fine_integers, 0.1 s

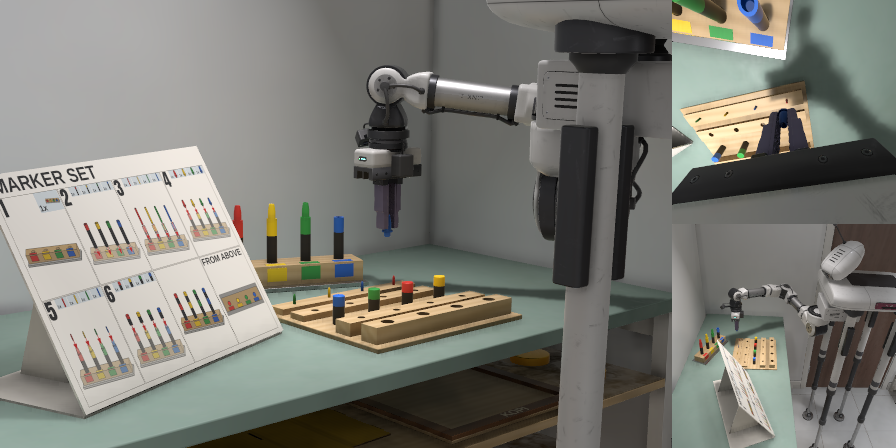R 716 -118 124, -1 1 -100, -1 -100 -1, 12. Base. Camera -597 1136 429, 74 -65 -17, -66 -75 1
71599,-11833,12392,-31314,112,201,1195,0,0,0

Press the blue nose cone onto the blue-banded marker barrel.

76197,-11721,15092,-31323,106,174,0,0,-5,0
